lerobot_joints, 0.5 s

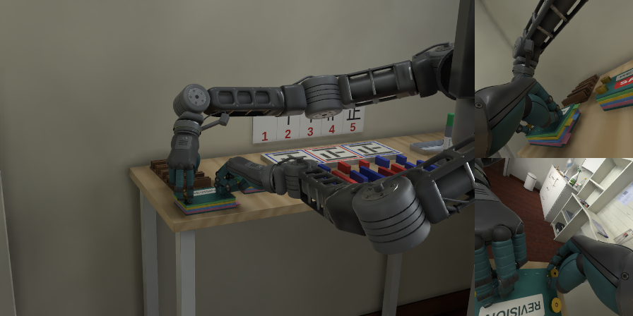R joints 70 17 -60 49 92 -73 -59, 676 -78 43, 1 1 -100, 14 99 1, 10, tips 14 34 124, 24 57 125, 6 61 124, -10 43 56. L joints 62 19 -91 94 -19 -46 90, 594 -129 37, 58 -35 -74, -63 38 -67, 0, tips 15 -48 122, 25 -50 126, 7 -51 126, -10 -41 62. Torso joints 205. Base. Camera 578 1203 541, -1 -95 -30, -100 1 2
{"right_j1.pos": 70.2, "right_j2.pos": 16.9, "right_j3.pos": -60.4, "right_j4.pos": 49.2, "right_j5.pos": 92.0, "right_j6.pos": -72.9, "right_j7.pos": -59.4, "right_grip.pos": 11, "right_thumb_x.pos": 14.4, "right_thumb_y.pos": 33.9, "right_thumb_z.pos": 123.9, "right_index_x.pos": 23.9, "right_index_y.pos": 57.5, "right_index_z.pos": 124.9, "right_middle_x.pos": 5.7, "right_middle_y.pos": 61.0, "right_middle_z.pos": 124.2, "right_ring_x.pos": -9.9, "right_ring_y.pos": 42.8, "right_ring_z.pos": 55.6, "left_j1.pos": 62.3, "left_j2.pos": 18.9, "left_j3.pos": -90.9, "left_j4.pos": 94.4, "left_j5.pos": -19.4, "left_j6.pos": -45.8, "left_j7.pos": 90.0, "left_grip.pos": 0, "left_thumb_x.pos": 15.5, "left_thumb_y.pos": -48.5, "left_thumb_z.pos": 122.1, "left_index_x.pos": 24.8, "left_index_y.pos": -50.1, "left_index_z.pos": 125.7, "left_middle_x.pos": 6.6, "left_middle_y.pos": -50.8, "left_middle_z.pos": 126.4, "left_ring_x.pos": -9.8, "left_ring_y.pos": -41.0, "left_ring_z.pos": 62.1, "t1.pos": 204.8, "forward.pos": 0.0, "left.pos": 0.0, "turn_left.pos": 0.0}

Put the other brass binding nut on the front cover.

{"right_j1.pos": 69.3, "right_j2.pos": 18.0, "right_j3.pos": -60.5, "right_j4.pos": 51.6, "right_j5.pos": 91.7, "right_j6.pos": -72.6, "right_j7.pos": -58.3, "right_grip.pos": 0, "right_thumb_x.pos": 16.2, "right_thumb_y.pos": 44.1, "right_thumb_z.pos": 120.9, "right_index_x.pos": 22.6, "right_index_y.pos": 52.1, "right_index_z.pos": 122.9, "right_middle_x.pos": 5.7, "right_middle_y.pos": 57.4, "right_middle_z.pos": 122.7, "right_ring_x.pos": -9.9, "right_ring_y.pos": 42.8, "right_ring_z.pos": 56.0, "left_j1.pos": 62.0, "left_j2.pos": 18.9, "left_j3.pos": -91.1, "left_j4.pos": 94.2, "left_j5.pos": -19.2, "left_j6.pos": -45.9, "left_j7.pos": 90.0, "left_grip.pos": 0, "left_thumb_x.pos": 15.5, "left_thumb_y.pos": -48.9, "left_thumb_z.pos": 122.1, "left_index_x.pos": 22.1, "left_index_y.pos": -43.1, "left_index_z.pos": 123.4, "left_middle_x.pos": 6.3, "left_middle_y.pos": -44.9, "left_middle_z.pos": 123.9, "left_ring_x.pos": -9.8, "left_ring_y.pos": -41.0, "left_ring_z.pos": 62.2, "t1.pos": 204.3, "forward.pos": 0.1, "left.pos": -0.1, "turn_left.pos": 0.0}
